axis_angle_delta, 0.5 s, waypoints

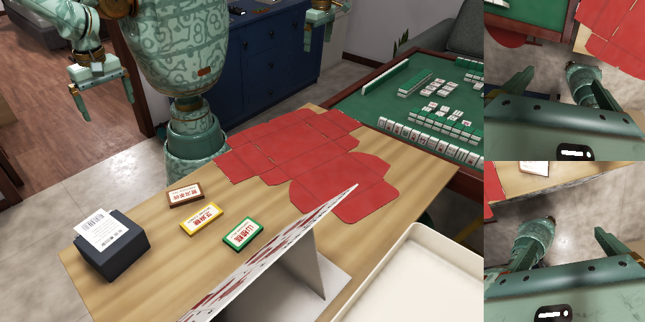R 312 -419 1037, 0 0 -100, 0 -100 0, 110. L 406 337 1006, 0 0 -100, 0 -100 0, 110. Base. Camera 1079 -636 1442, -58 49 -65, 68 73 -5

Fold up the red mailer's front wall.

right position: -0.1 0.0 0.0; rotation: 0.32 -0.95 0.05 0.1
left position: 2.9 -2.7 -2.0; rotation: -0.08 -0.91 -0.41 5.8; gripper: 8.6
base: 0.0 0.0 0.0
